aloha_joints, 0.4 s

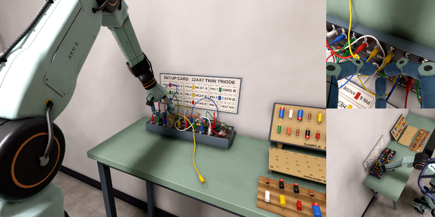R joints -26 29 95 -47 44 -23, 549 149 121, 38 -31 -87, 19 95 -26, 17, tips 0 -17 133, 13 7 133, -14 8 132. Torso joints 231. Base. Camera -66 -344 428, 71 61 -34, 64 -76 -3
[-0.450, 0.504, 1.664, -0.828, 0.762, -0.399, 0.12, 0.000, -0.017, 0.133, 0.013, 0.007, 0.133, -0.014, 0.008, 0.132, 0.231, 0.000, 0.000, 0.000]

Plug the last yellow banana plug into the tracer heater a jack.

[-0.361, 0.357, 1.860, -0.750, 0.784, -0.588, 0.12, 0.000, -0.016, 0.132, 0.014, 0.008, 0.133, -0.014, 0.008, 0.132, 0.231, 0.000, 0.000, 0.000]
